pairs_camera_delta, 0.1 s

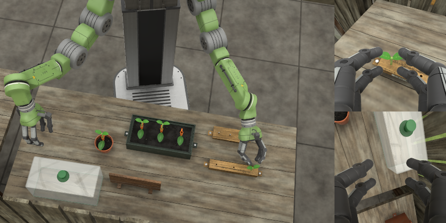R -476 92 1672, 14 72 68, -33 69 -65, 53, tips 18 -35 147, 18 34 147, -18 34 147, -18 -34 147. L 360 204 1847, 15 97 18, -97 18 -13, 24, tips 18 20 146, 18 -20 146, -18 -20 147, -18 20 146. Base. Camera 1817, 4 -44 -90

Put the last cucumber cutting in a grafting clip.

R: position x=+0 y=-1 z=+0 grip=+1 thumb thumb_x=+0 thumb_y=+0 thumb_z=+0 index index_x=+0 index_y=+0 index_z=+0 middle middle_x=+0 middle_y=+0 middle_z=+0 ring ring_x=+0 ring_y=+0 ring_z=+0 | L: position x=-2 y=+1 z=+1 rotation rx=-0.1 ry=+0.1 rz=-0.1 grip=-1 thumb thumb_x=+0 thumb_y=+0 thumb_z=+0 index index_x=+0 index_y=+0 index_z=+0 middle middle_x=+0 middle_y=+0 middle_z=+0 ring ring_x=+0 ring_y=+0 ring_z=+0
